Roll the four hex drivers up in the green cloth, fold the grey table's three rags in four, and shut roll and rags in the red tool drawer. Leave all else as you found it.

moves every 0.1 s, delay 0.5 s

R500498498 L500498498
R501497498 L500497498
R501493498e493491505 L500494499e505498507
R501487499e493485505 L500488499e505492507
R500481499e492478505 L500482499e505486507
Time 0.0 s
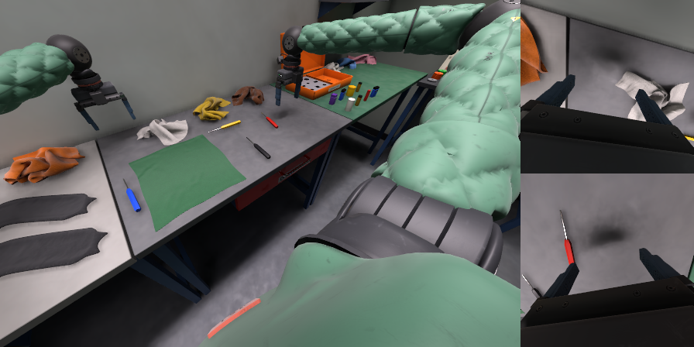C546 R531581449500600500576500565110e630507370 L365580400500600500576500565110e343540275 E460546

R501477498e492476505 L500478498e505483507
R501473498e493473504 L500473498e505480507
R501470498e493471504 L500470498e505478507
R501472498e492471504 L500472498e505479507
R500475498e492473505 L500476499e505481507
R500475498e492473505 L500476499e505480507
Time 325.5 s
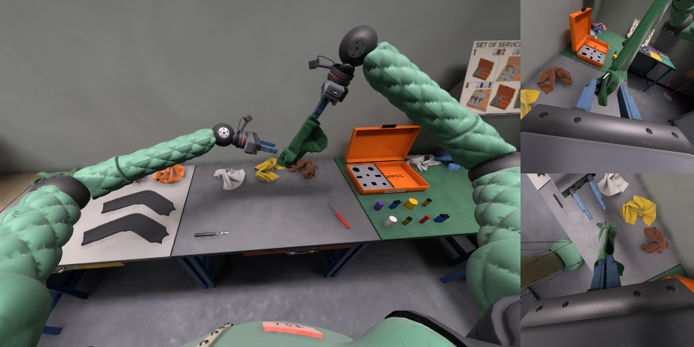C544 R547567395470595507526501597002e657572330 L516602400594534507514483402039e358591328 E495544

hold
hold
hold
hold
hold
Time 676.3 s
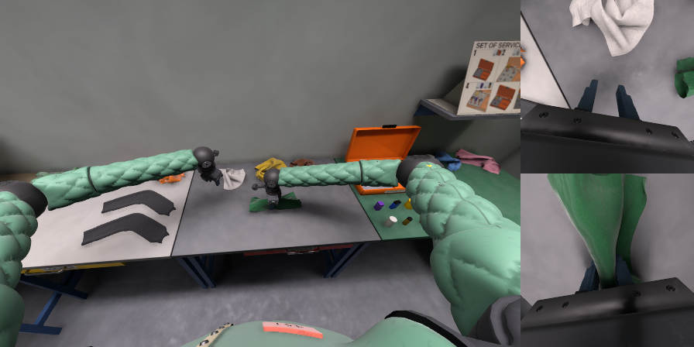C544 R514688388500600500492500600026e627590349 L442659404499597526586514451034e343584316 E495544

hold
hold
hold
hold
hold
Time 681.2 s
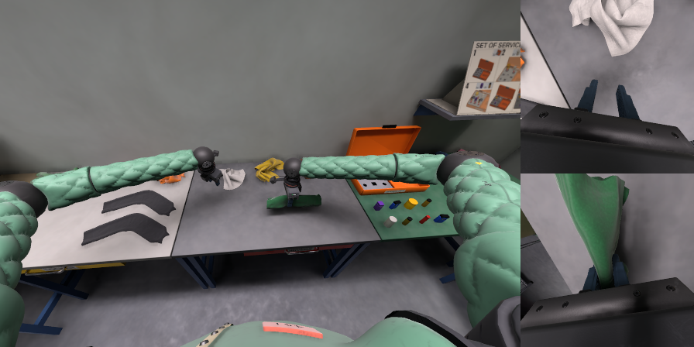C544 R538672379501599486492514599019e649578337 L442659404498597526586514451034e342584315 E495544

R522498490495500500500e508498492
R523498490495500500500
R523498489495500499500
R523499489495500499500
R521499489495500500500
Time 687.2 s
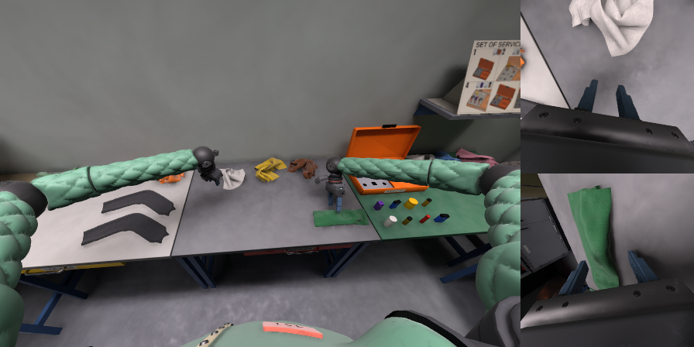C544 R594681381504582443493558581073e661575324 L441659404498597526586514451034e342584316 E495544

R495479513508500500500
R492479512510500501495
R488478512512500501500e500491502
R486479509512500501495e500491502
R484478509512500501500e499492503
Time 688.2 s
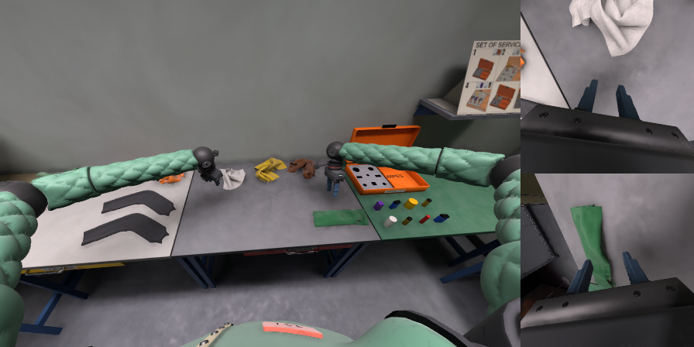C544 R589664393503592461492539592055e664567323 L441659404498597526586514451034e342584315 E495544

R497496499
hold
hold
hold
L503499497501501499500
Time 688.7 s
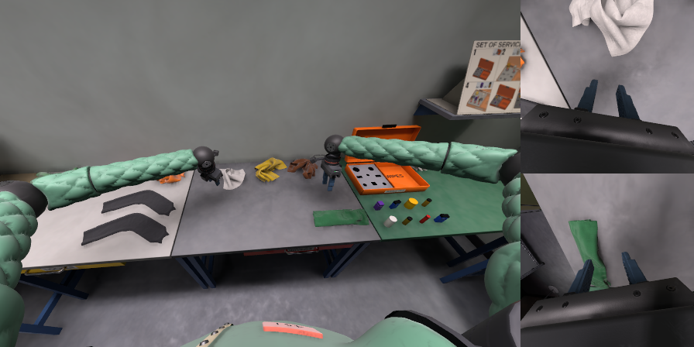C544 R582657396502596474492526596052e665565322 L441659404498597526586514451034e342584316 E495544

L510499495501503498500
L520500491502506496500
L530500487502508494500
L538501484503510492500
L543502483504511491500e510512505
L545503481504512491500
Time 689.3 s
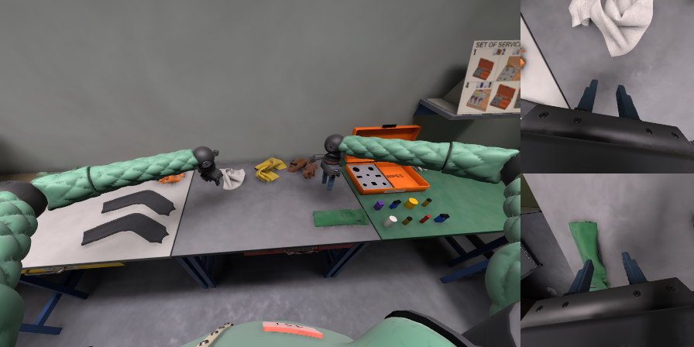C544 R582657395502597474492526596052e665564322 L442659404499596526586514450034e342585315 E495544

L545502482504512491500
L546503483504513490500
L546503483503512490500
L546503483503512490500e517515509
L546503483504512491500e517514509
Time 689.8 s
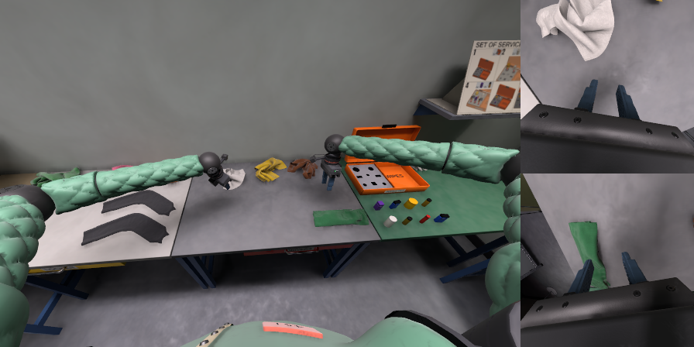C544 R582657395501597474492526596052e665564322 L460661397515594530578507437034e345590317 E495544

L546504483504513491500e518517508
L547504483504513490500e520518508
L545504484504511491500e521517509
L545504484503511491500
L545505484503511491500
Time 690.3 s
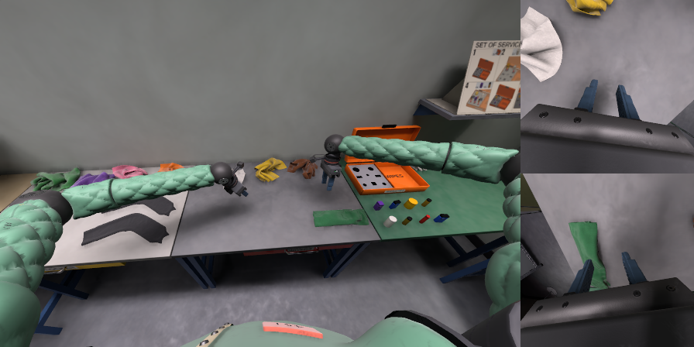C544 R582657396502597474492526596052e665565322 L484663389537588529563500422034e352598319 E495544

L545505485503511491500
L546506485504511492500
L545505485504511492500e529513513
L545506485503510492500e530512513
L545506486503510491500e531512513
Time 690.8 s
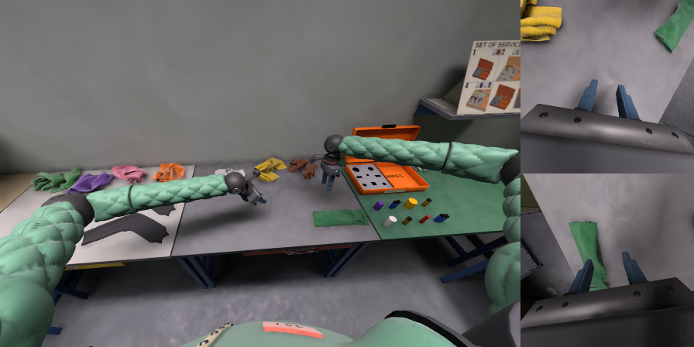C544 R582657396502597474492526596052e665565322 L508665381556579525545496411034e362606323 E495544

L546508486503511491500
L543507487504510492500
L540506488503509493500
L534506489502508494500
L525504492502506495500
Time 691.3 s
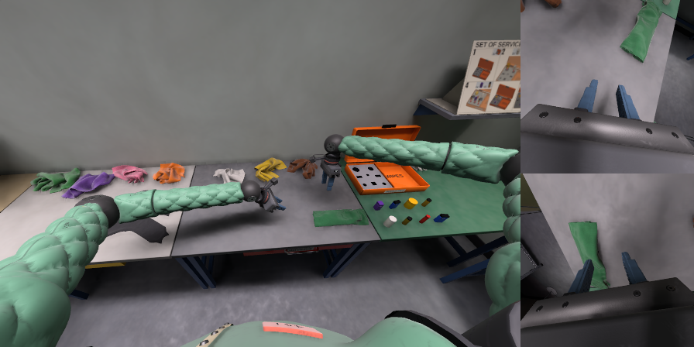C544 R582657395502597474492526596052e665565322 L532669374570569517527497404034e375614328 E495544

L515501495502504497500
L506499496
hold
L499499498
hold
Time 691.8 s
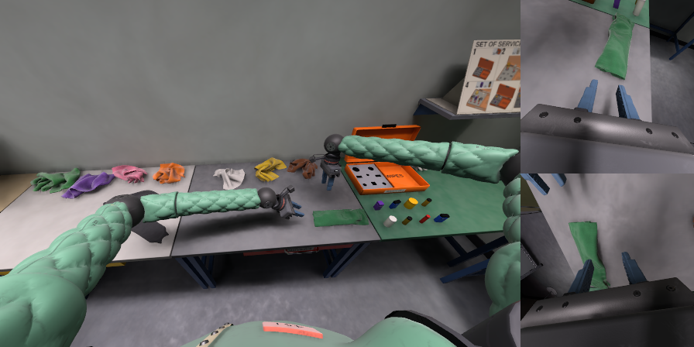C544 R581657395501597474492526596052e664564322 L552673369580559507510499401034e388618333 E495544

hold
hold
hold
L498499498
hold
hold
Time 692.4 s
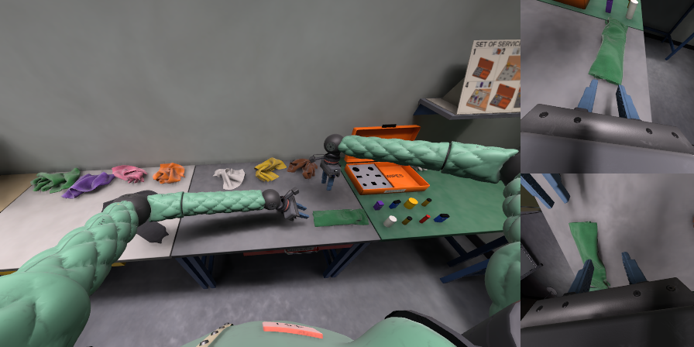C544 R581657395501597474492526596052e664564322 L555674368582557506508500400034e390618333 E495544

L499498499
hold
L499497499499499500500
L498496500499498500500
L496493504497495501500
L494490507495491502500
L493487510493487502500
L492487512493485502500
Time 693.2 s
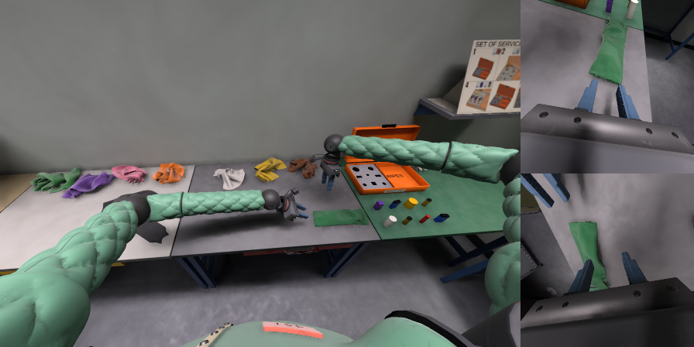C544 R581657395501597474492526596052e664564322 L555674368582557506508500400034e390618333 E495544

L491486515492484503500
L490486516491484503500
L490486517491484503500
L490488516492483503500
L491489516492483503500e508504501
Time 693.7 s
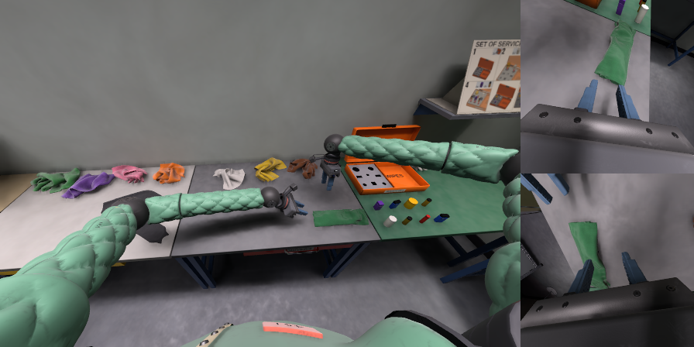C544 R581657395501597474492526596052e664564322 L552670372579560513522492403034e388623329 E495544

L490490517492484503500
L490490518491484503500
L490492518491484503500
L490492518491483503500
L490493518492483503500
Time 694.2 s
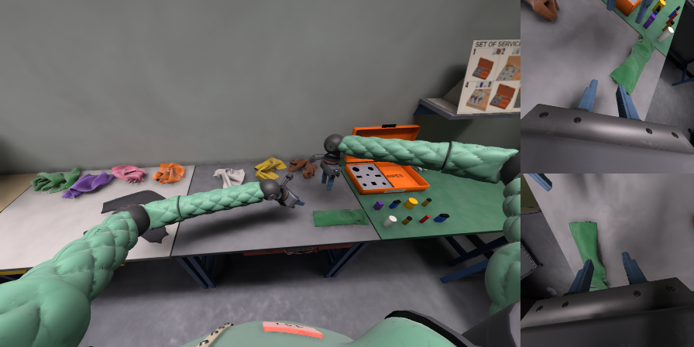C544 R581657395501597474492526596052e664565322 L548664381570567525550480416034e390627327 E495544

L491495517492483503500
L491496518492484503500
L491497519491484503500
L491497519491483503500
L491498519491483504500
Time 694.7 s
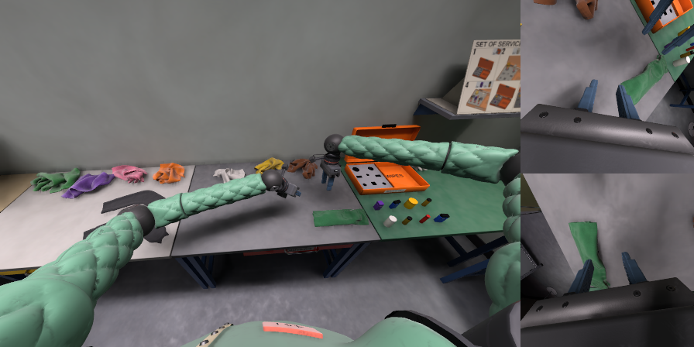C544 R581657395502597474492526596052e664564322 L543660391557575532573471438034e394628328 E495544

L491499519492484504500e519495510
L491499520492484503500e519494510
L490501520492484503500e519495509
L491501520492484503500e522497510
L492502520492483503500e523496510
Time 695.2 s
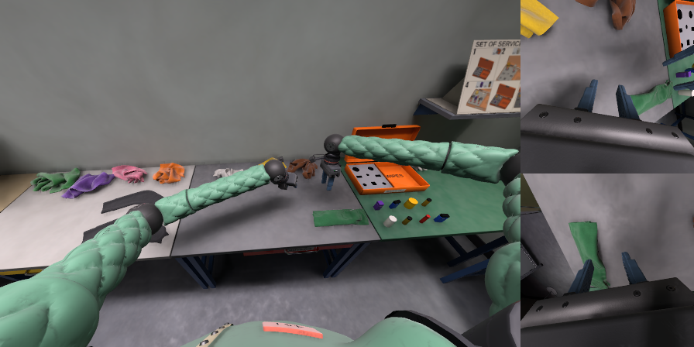C544 R581657395502597474492526596052e664564322 L539659400543583534588468466034e401628331 E495544

L492503521491483503500
L492503521491484503500
L491503522491484503500
L492503522492484503500
L491505523492483503500
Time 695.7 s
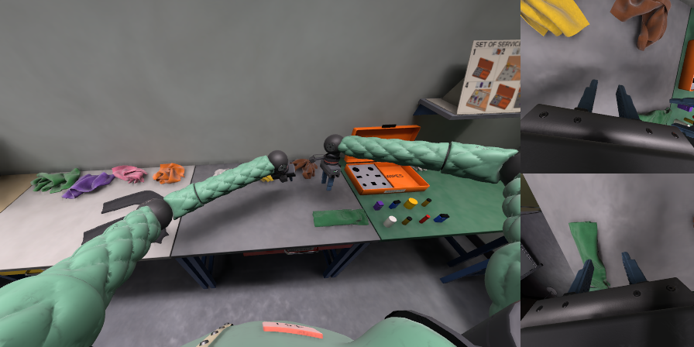C544 R581657395502597474492526596052e664564322 L534660411529590532596471498034e408626335 E495544

L492506523492483503500
L492507523492484503500
L493507523491484503500
L492508524491483503500
L493508524492484503500
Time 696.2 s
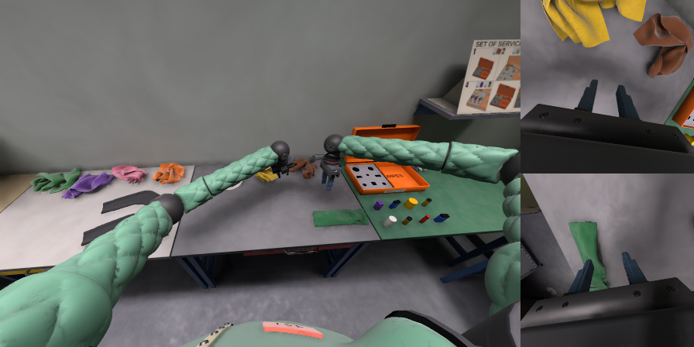C544 R581657395502597474492526596052e664564322 L530663423516596523593478529034e419623339 E495544

L493508523493485503500e538482513
L495508521493486503500e538480512
L495506515495489502500
L497504509497493502500
L497501504498496501500
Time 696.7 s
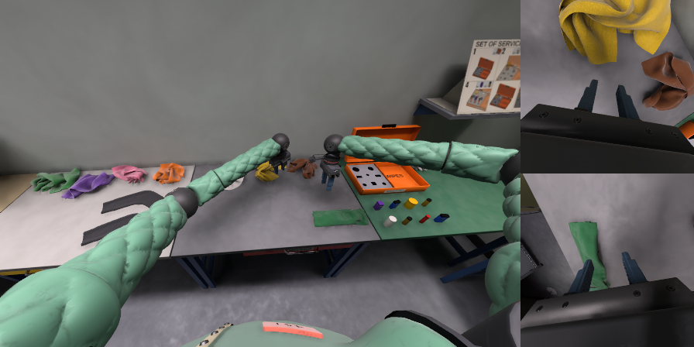C544 R581657395502597474492526596052e664564322 L527668436505599510581490558034e432619343 E495544

hold
L498498500
hold
hold
hold
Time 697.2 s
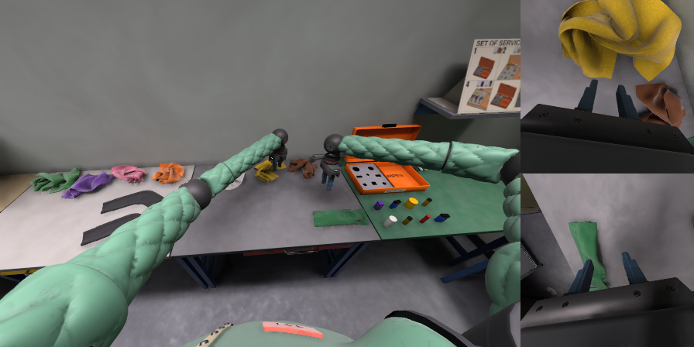C544 R581657395501597474492526596052e664564322 L525672444500600501568499573034e442613346 E495544

L499500499
L499503499
L499508500
L499512500
L499515500500501500500
L500517500
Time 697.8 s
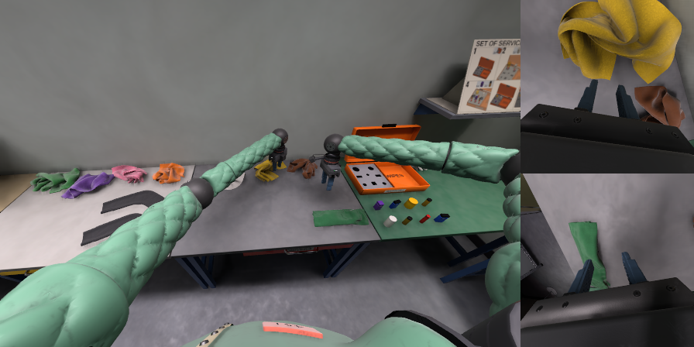C544 R581657395501597474492526596052e664564322 L525673445500600500568500574034e443613346 E495544

L499519499
L499519499501501500500
L499517499
L499514499
L499510498
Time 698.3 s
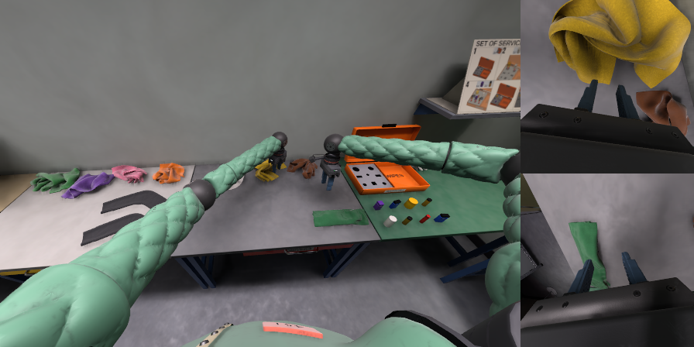C544 R581657395502597474492526596052e664564322 L525680446500600500568500573034e445615345 E495544

L499505498
hold
hold
hold
L499500498500500500494
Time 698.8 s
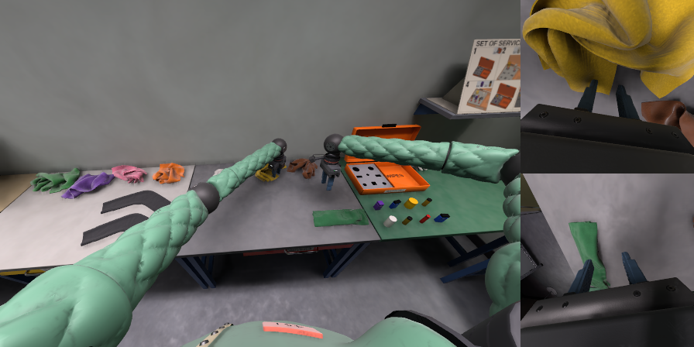C544 R581657395502597474492526596052e664564322 L524689446500600501569500573034e448617344 E495544

hold
hold
hold
L499500498500500499494
L498500498
L498500498500500500492
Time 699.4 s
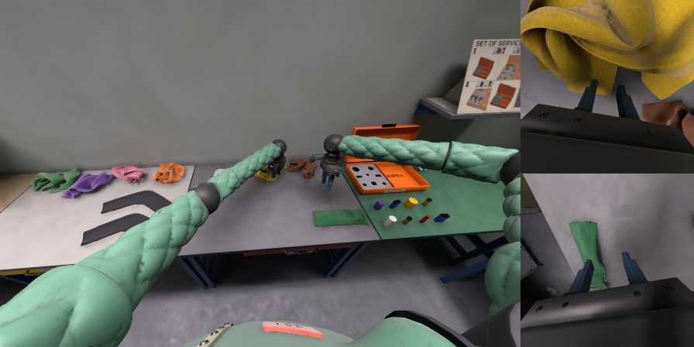C544 R581657395501597474492526596052e664564322 L524689446500600501569500572029e448617344 E495544

L498500497
hold
hold
L499500498500500500495
L498500497
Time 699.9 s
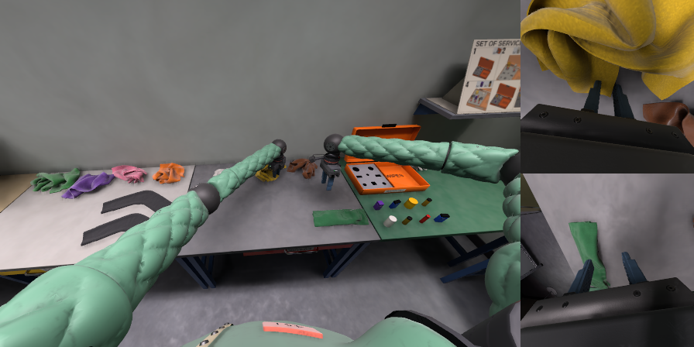C544 R581657395501597474492526596052e664564322 L524689446500600500569500572016e448617344 E495544

L498500497500500499497
hold
L498500498500500500503
hold
L499500498500500500495
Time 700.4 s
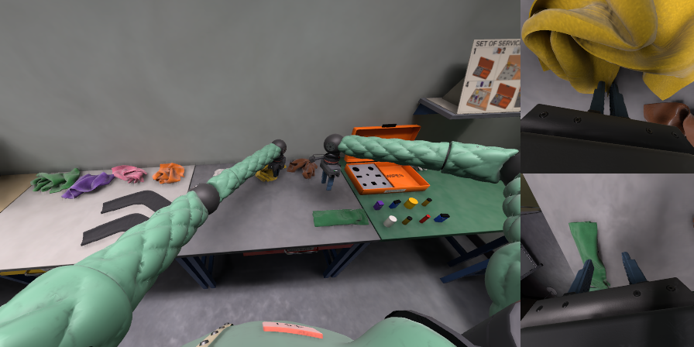C544 R581657395502597474492526596052e664564322 L524689445500600500569500572010e448617344 E495544

L498500497
hold
hold
hold
hold
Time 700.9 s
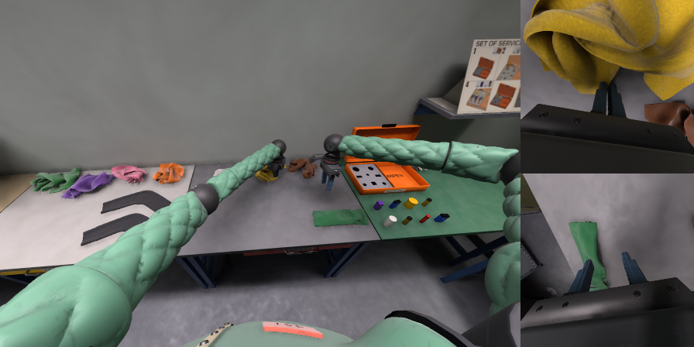C544 R581657395501597474492526596052e664564322 L524689445500600500569500572005e447618344 E495544

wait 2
L500498497
R500498499 L501496495
R501498500 L504492492500502500500
R502498501500500499497 L506489489501503500500e506495502
R503498503501500499500 L505488485500506500500
R503498505502500500500 L502490482500508500500
R504497508503500500497 L502492479500511499500
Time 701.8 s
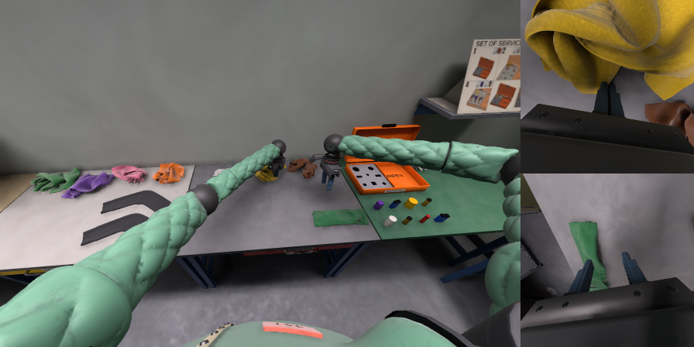C544 R581657395501597474492526596052e664564322 L524689444500600500569500572002e446618343 E495544

R505496511503500500500 L501494479500513500500
R504496514503500500500 L500494479499514500500
R504496516504500501497 L500495478499514500500
R502497516504500501500 L500496478500513500500
R500497516504500500500 L501497478500513500500
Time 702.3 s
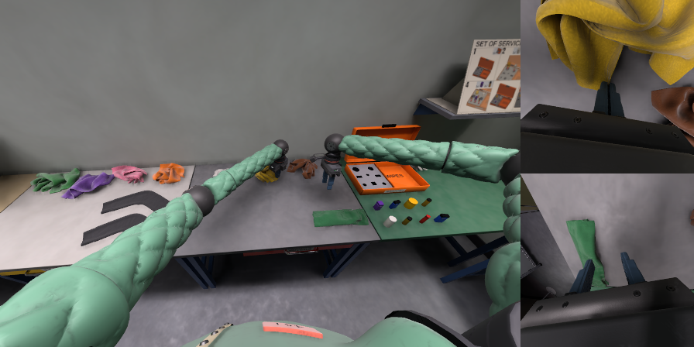C544 R583657397502597476492524597048e664564322 L526685438500600501576499565002e440621342 E495544

R497497516503501500500 L499497478500514500500e494500500
R496498517504501500500 L497497479499514500500
R495499518504501500500 L495496480499514500500
R493500518504501500497 L493498479499514500500
R492500519503501500500e484502518 L492498479500514499500
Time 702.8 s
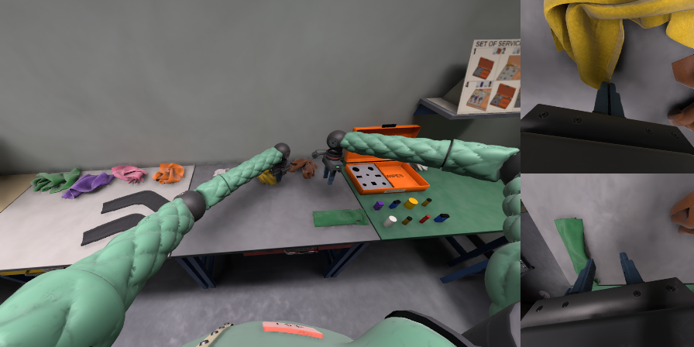C544 R585656405501598482492518598045e663564323 L527683427500600501589499546002e433624339 E495544

R491500519503501500496e484503517 L491498479500514499500
R490499520504501500500e484505516 L491498479500514500500
R490500518504501500500e484507515 L491497479500513500500
R489500518504501500500e482505518 L491498479500513500500
R490501517503502500500e482507517 L489499479499513500500
